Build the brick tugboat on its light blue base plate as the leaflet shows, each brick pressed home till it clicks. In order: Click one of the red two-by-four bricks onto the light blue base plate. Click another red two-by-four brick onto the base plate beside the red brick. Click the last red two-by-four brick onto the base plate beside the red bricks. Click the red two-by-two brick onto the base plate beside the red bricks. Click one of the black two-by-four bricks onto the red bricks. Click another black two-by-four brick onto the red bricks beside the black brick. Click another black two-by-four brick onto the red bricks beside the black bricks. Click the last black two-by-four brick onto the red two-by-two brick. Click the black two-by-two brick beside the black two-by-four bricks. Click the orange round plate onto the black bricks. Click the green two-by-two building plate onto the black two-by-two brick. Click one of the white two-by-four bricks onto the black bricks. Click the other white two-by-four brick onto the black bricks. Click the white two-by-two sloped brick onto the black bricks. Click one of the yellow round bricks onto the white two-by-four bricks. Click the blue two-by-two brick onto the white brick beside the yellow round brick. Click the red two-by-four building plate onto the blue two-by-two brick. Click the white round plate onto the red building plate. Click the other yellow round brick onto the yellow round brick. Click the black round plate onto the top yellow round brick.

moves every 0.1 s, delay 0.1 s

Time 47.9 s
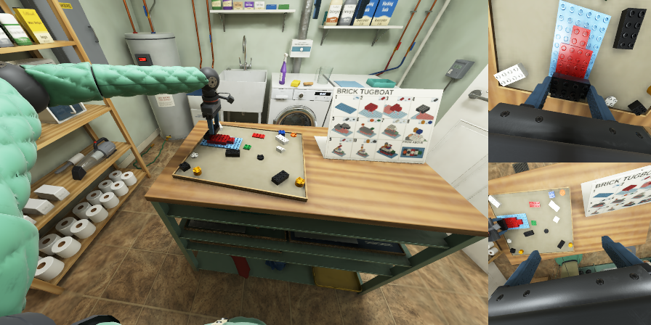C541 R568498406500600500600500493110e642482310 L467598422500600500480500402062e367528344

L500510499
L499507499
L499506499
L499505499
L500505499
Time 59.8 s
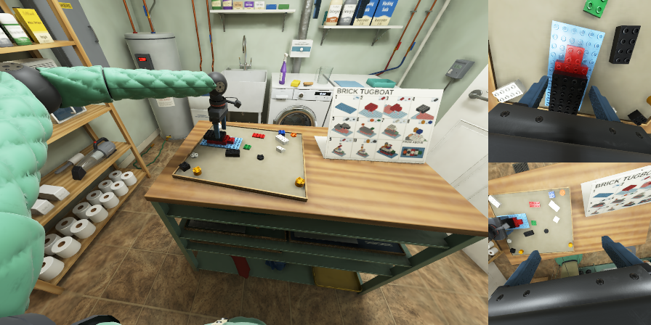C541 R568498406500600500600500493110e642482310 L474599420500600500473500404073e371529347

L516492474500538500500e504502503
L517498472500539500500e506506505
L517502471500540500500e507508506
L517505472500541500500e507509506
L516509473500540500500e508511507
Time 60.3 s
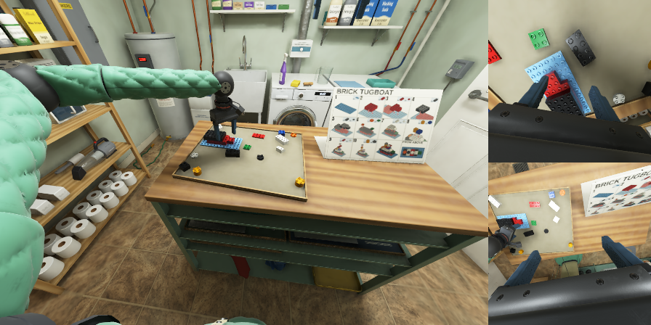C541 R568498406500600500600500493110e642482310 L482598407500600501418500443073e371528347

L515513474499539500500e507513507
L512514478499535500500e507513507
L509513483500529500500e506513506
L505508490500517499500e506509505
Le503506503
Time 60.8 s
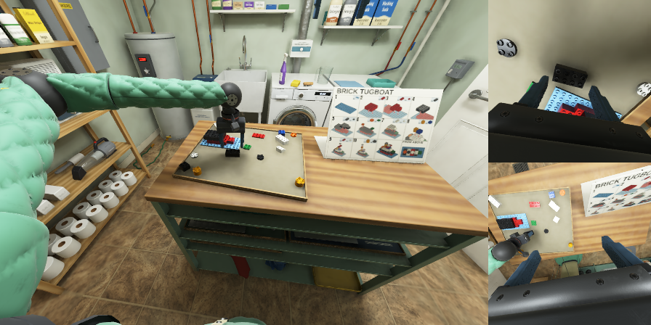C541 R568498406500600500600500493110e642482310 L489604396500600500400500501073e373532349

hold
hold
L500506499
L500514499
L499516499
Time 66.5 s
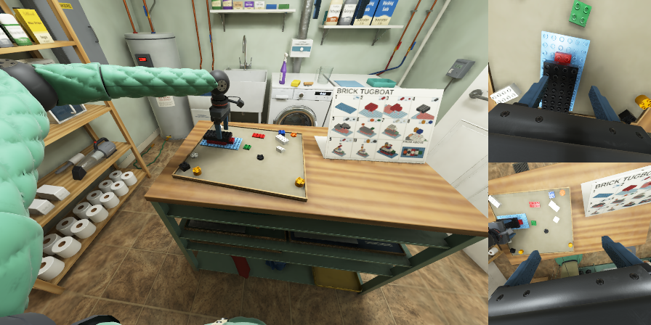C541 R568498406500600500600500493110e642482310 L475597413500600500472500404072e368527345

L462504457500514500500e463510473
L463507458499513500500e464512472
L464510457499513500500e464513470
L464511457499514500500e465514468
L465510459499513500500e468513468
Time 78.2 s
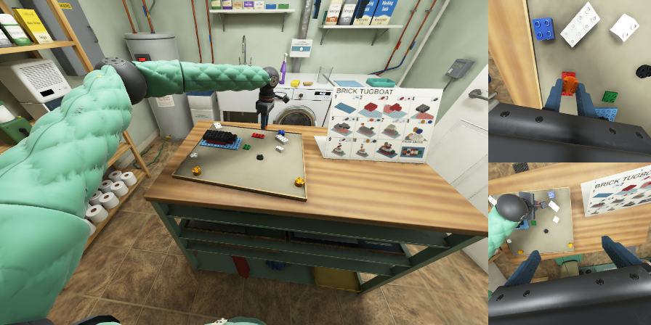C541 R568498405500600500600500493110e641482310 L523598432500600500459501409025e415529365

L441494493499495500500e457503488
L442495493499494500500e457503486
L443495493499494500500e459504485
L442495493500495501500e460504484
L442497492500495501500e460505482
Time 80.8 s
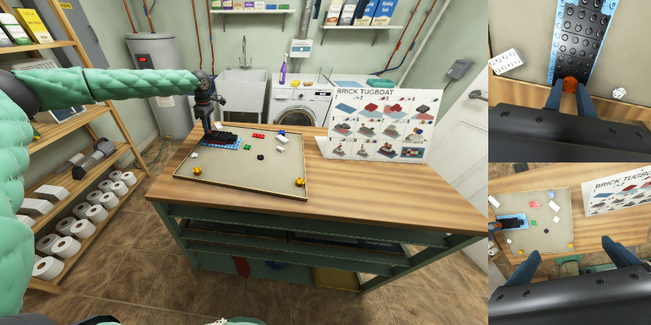C541 R568498406500600500600500493110e642482310 L458600424500600500480500402025e362530341

L500508499
L500509499
L500508499500500500500
hold
hold
L500503498
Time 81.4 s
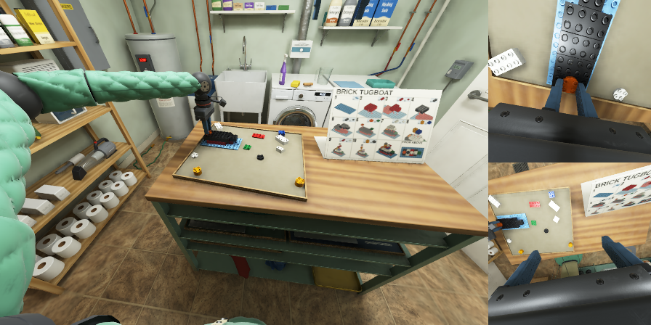C541 R568498406500600500600500493110e642482311 L458601425500600500479500402025e362531342

L500499498
L500498498
L500498498500500500510
L500498498500500500504
hold
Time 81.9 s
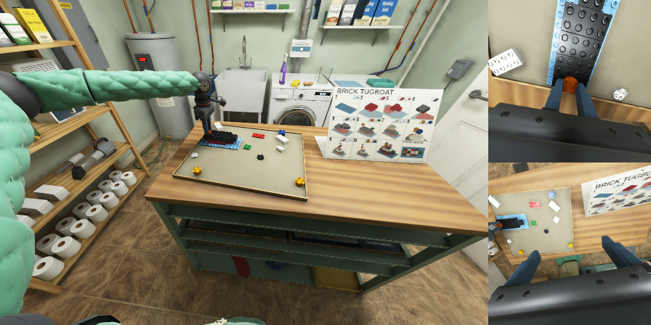C541 R568498406500600500600500493110e642482310 L458601424500600500479500402028e362531341

hold
L501496499500500500513
L505488498e508496505
L511480496500501500500e512492507
L527483490500503500500e519493512
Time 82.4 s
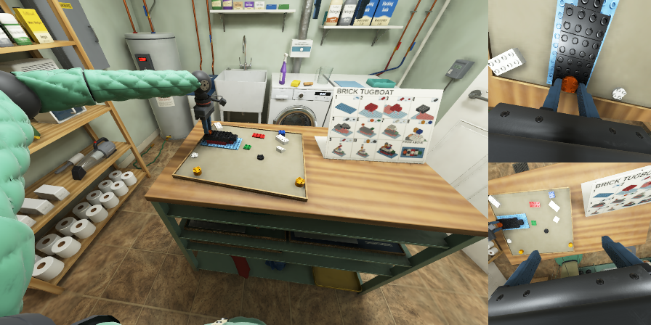C541 R568498406500600500600500493110e642482310 L458599424500600500479500402029e363530341

L543491485500504500500e527497518
L553498483500504500490e534499522
L554501483500504500500e535501522
L553503482500504500500e537502522
L553504481500505500500e539503522
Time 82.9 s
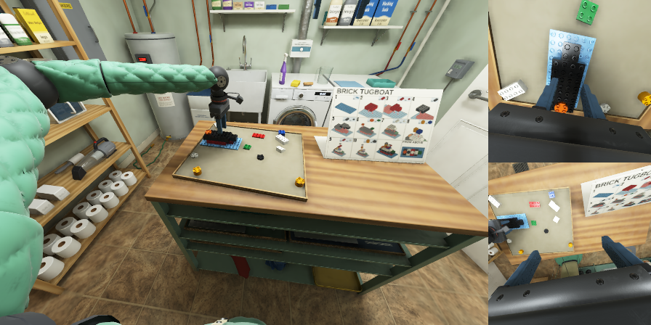C541 R568498406500600500600500493110e642482310 L479596418500600500474500404038e373526348

L549510482500505500500e538507521
L545516484500504500500e537511520
L531518489500503499500e527513515
L519516493
L508508496
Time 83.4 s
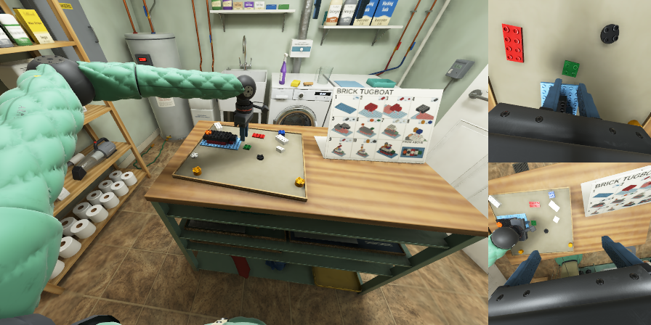C541 R568498406500600500600500493110e642482310 L502602410499600500466500406029e389528357

hold
hold
hold
hold
hold
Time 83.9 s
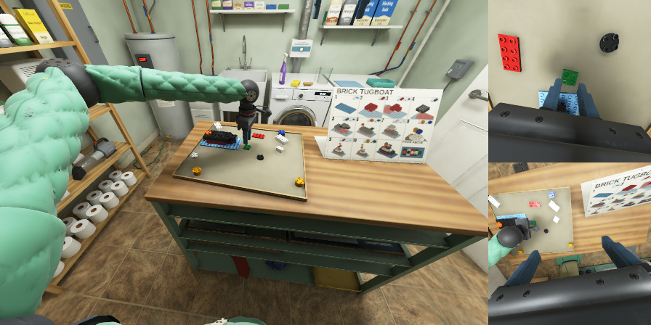C541 R568498406500600500600500493110e642482310 L505605409500600500466500406029e391529358

hold
L499500499
hold
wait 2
L499507500500501500500
L499516500
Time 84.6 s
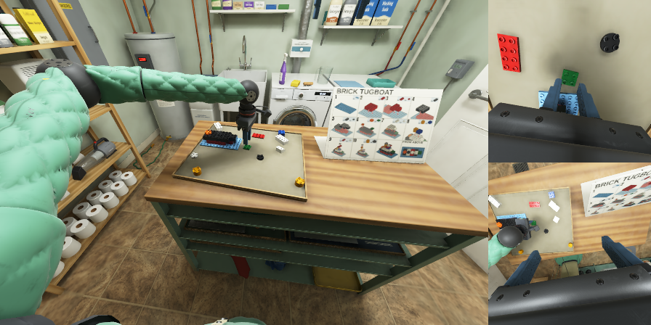C541 R568498406500600500600500493110e642482310 L505605409500600500466500406029e391529358

L499519499
L499513499
L500506499
hold
hold
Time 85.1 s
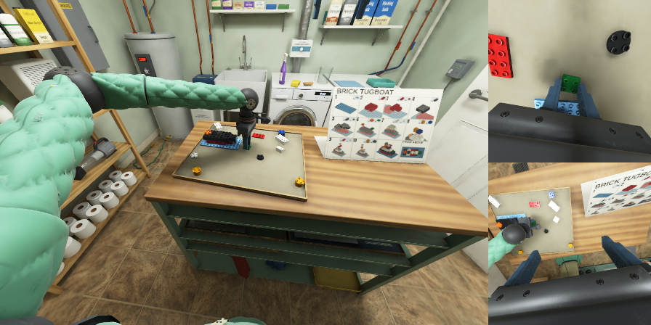C541 R568498406500600500600500493110e642482310 L505612409500600500465500406029e391533358

L499499499500500500471
hold
hold
hold
L499497499
L499488499e504497501
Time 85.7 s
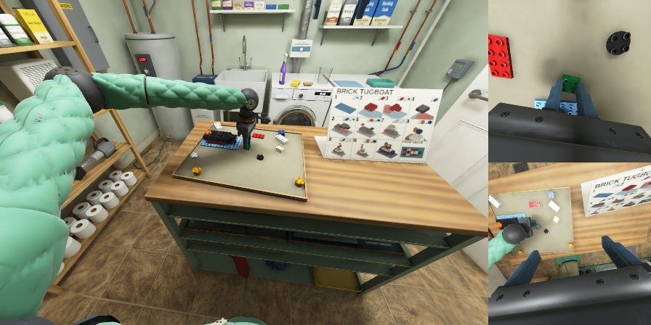C541 R568498406500600500600500493110e642482310 L505612409500600500465500406025e391533359

L498476500500499500500e504491500
L492464503501496500500e499486497
L484459507500493500500e493486494
L472468512500492500500e488492493
L465484516500493500500e484501493
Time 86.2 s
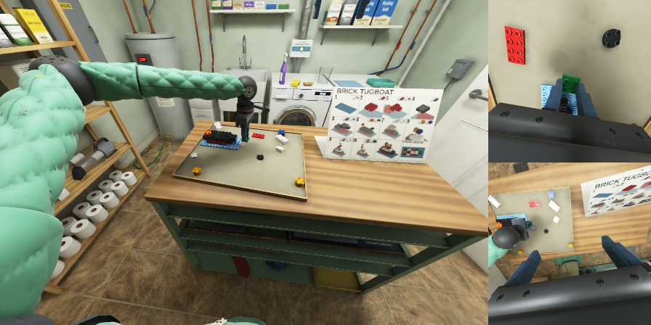C541 R568498405500600500600500493110e642482310 L502600411500600500470500405025e388526356

L466494516500494500500e486506495
L476498511500495500500e493506498
L487498506
hold
hold
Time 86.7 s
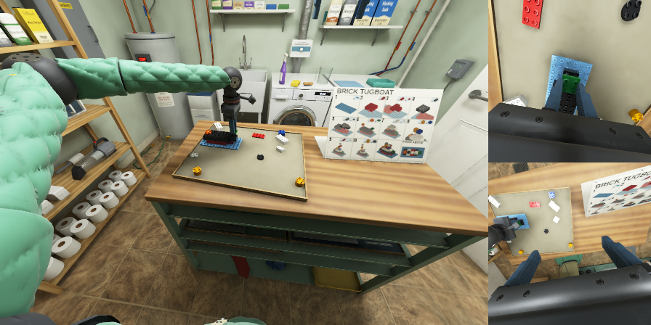C541 R568498406500600500600500493110e642482310 L489596418500600500480500402025e381525352

hold
hold
hold
L499505499
L499511498
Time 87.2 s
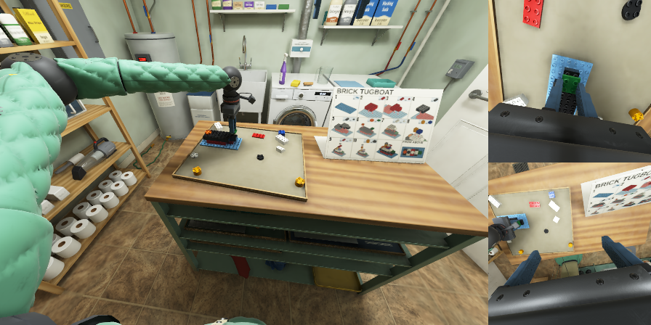C541 R568498406500600500600500493110e642482310 L489596418500600500480500402025e381525352

L499511498
L500508499
L500506499
L500506499
L499508499
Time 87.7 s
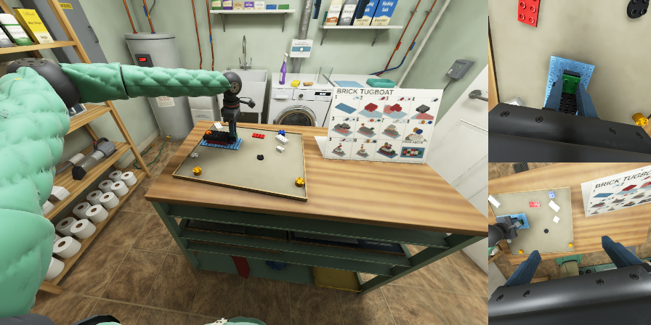C541 R568498406500600500600500493110e642482310 L489600418500600500480500402025e381528353

L499509499
hold
hold
hold
hold
L499506499
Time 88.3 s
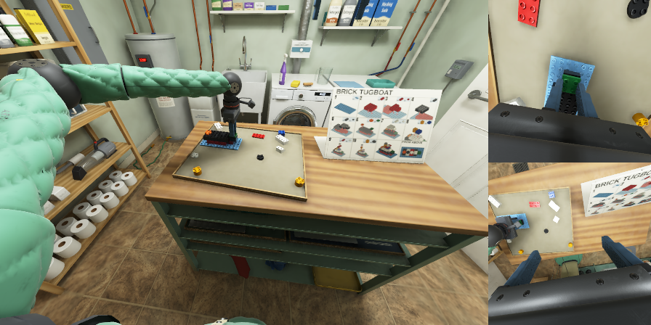C541 R568498406500600500600500493110e642482311 L489600418500600500480500402025e381528353

L499503498
L500502498
hold
L500503497
L500504498e506504504
L500507498e506504504
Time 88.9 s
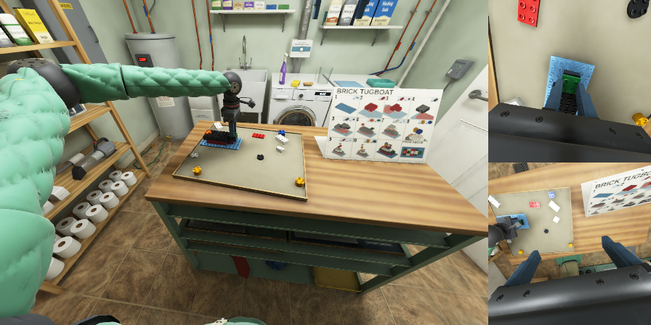C541 R568498406500600500600500493110e642482310 L489600418500600500480500402025e381528353

L500509498
hold
hold
L500506498
L500503498
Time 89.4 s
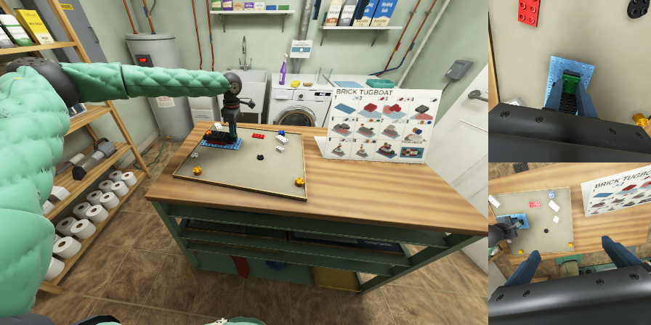C541 R568498406500600500600500493110e642482311 L489600418500600501480501402025e381528353

L500502497
hold
L500503497
L500504497
L500507498
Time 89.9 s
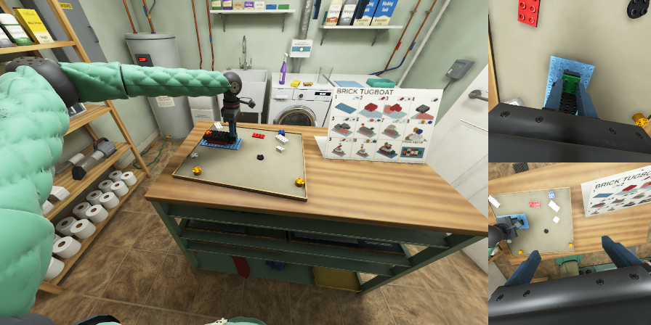C541 R568498406500600500600500493110e642482310 L489600418500600501480501402025e381527353

L500508498
hold
hold
L500503498
L499500498500500500510
L499500498500500500504
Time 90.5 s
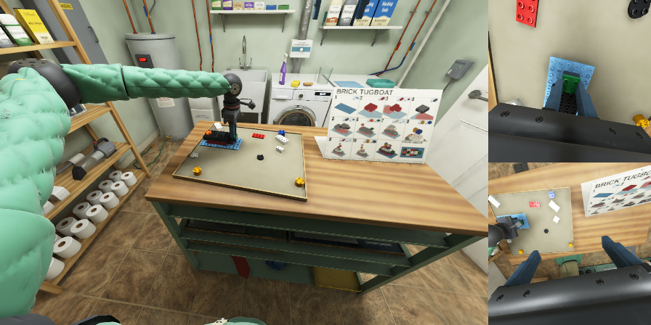C541 R568498406500600500600500493110e642482310 L489601418500600500480500402025e381528353

hold
hold
hold
L500497499
L500496499500500500510
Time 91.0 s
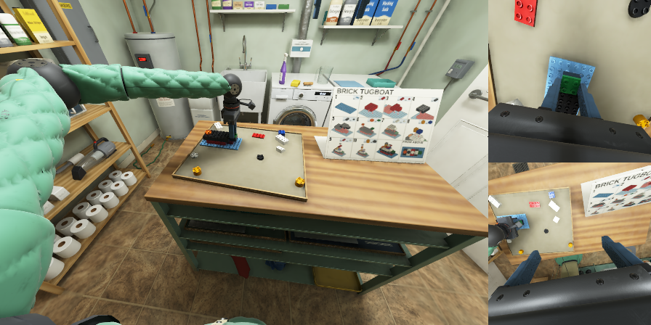C541 R568498406500600500600500493110e642482310 L489601417500600500480500402031e381528352

L499488502500498500500
L495480506500496500500
L487482519500490500500e506496502
L479491533500484500532e507502504
L474498541500481500500e509506506
